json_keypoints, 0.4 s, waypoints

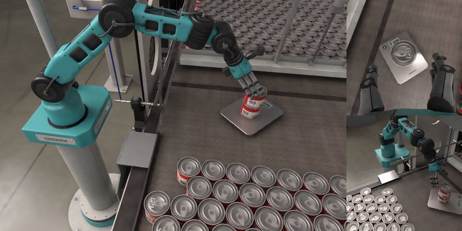R 728 87 184, 54 18 -82, 30 -95 -1, 106, tips 0 -63 122, 19 61 123, 0 62 123, -19 61 123. Camera 569 -644 726, -11 69 -71, 99 15 -1
{"arm": {"points": [663.1, 65.7, 283.0, 708.6, 147.4, 184.9, 746.8, 27.5, 183.4], "thumb": [0.0, -63.1, 121.9], "index": [19.3, 61.1, 123.1], "middle": [0.0, 62.1, 122.7], "ring": [-19.3, 61.2, 123.3]}}

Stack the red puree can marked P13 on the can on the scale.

{"arm": {"points": [635.7, 56.5, 325.3, 680.9, 138.2, 227.1, 719.0, 18.3, 225.5], "thumb": [0.0, -63.3, 122.0], "index": [19.3, 62.4, 123.1], "middle": [0.0, 62.1, 122.9], "ring": [-19.3, 62.7, 123.4]}}
